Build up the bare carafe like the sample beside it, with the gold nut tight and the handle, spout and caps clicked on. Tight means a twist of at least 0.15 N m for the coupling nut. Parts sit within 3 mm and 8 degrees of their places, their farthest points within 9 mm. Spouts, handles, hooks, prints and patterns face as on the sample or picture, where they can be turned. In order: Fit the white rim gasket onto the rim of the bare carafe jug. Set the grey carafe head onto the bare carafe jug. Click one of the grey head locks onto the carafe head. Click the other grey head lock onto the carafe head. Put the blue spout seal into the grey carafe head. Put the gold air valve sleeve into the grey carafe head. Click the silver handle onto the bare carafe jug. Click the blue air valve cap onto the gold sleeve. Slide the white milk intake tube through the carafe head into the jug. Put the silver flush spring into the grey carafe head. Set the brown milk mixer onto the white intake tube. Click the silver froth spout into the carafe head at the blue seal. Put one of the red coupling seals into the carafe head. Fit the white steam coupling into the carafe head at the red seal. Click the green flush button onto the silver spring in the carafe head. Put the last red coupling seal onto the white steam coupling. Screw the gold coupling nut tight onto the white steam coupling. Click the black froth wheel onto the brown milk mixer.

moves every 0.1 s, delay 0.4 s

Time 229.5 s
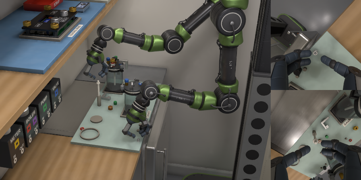C530 R455737700506600504580493559025t500479629i512520630m488520631e548699726 L505771622507600503409508459022t500520630i512481631m488481631e603728633

R501518501
R501516501
R501510501
hold
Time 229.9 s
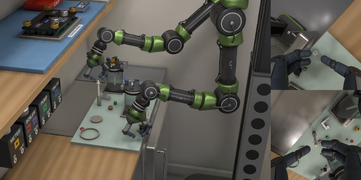C530 R455740700506600504580492559025t500479629i512520630m488520631e549699726 L505771622507600503409508459022t500520630i512481631m488481631e603728633

R501501500
hold
hold
hold
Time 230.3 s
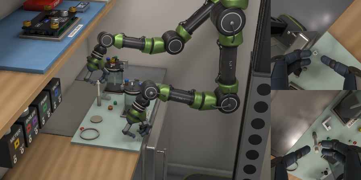C530 R454746700506600504580492559025t500479629i512520630m488520631e549700726 L505771622507600503409508459022t500520630i512481631m488481631e603728633

Rt500505500i500496501m500495500
hold
Rt500505500i500495500m500495500
Rt500505500i500495500m500495500
Rt500505500i500495500m500495500
Rt500505500i500495500m500495500
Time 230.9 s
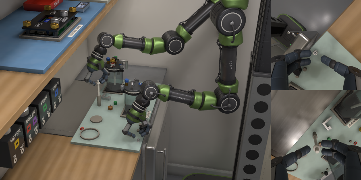C530 R454747700506600504580493559023t500479629i512520630m488520631e549700726 L505771622507600503409508459022t500520630i512481631m488481631e603728633

Rt500499500i500495500m500500499
Rt500501499i500499499m500498499
Rt500504497i500498498m500496498
Rt500508495i500497497m500494497
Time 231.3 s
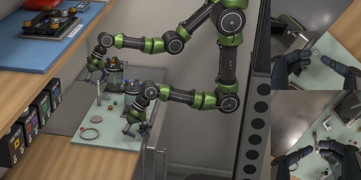C530 R454747700506600504580493559013t500485629i512515631m488514631e549700726 L505771622507600503409508459022t500520630i512481631m488481631e603728633

R501494501t500507496i500497498
R502483501t500506497m500495498
R501471501
R501463501
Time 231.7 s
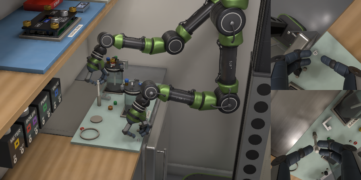C530 R454747700506600504580493559010t500486630i512512631m488513631e549700726 L505771622507600503409508459022t500520630i512481631m488481631e603728633

R501459501
R501459501
R504463500
R507469499500499501500
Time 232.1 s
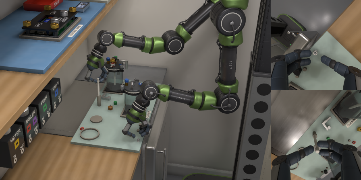C530 R454743700506600504580493559008t500487629i512512630m488513631e549699726 L505771622507600503409508459022t500520630i512481631m488481631e603728633

R518478496500498503500
R534486494501497505500
R551489494502497508500
R564486496503496509500i500496498m500494497
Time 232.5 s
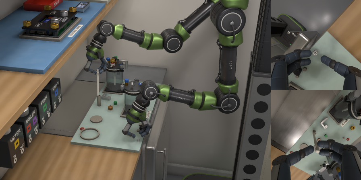C530 R454732700506600504580493559008t500487629i512512630m488513631e547697726 L505771622507600503409508459022t500520630i512481631m488481631e603728633

R570479499504495509500t500506497i500495498
R569470500504495506500m500493496
R564461496503494503500t500507497
R556454489502493498500
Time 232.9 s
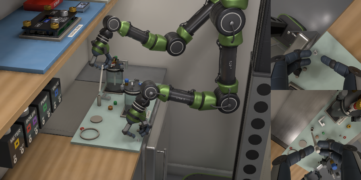C530 R462724698501600505579496561008t500488628i512512630m488513631e553703725 L505771622507600503409508459022t500520630i512481631m488481631e603728633

R546454478500492494500i500495497m500493496
R536459468499492490500
R525471463498492489500
R517486465497493490500
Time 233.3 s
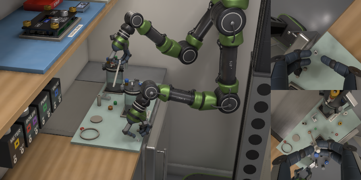C530 R484716698491599508576501565006t500489628i512511630m488512631e567714725 L506771622507600503409508459022t500520630i512481631m488481631e603728633

R510500474497495492500t500503499i500497499m500495497
R506508486t500501500i500499499
R503510495m500496497
R502508499m500496498
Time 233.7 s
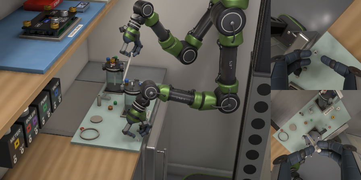C530 R497703689498600507570496572006t500489628i512511630m488512631e564710719 L505771622507600503409508459022t500520630i512481631m488481631e603728633

R501505500
hold
hold
R501500501
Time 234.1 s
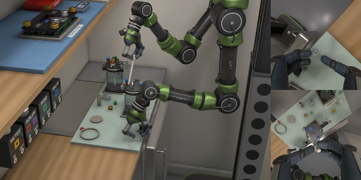C530 R499704682505600505566493575007t500488629i512511630m488512631e563709717 L505771622507600503409508459022t500520630i512481631m488481631e603728633

hold
hold
hold
hold
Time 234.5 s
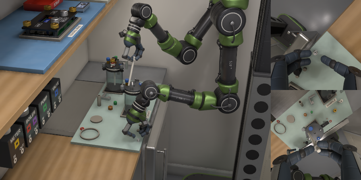C530 R499705682505600505566493575007t500488629i512511630m488512631e564710717 L505771622507600503409508459022t500520630i512481631m488481631e603728633

R502500501503500497500
R502503501508500491500
R502504500513500485500
R502506500513500485500
R502506501
R502507501
R502507502
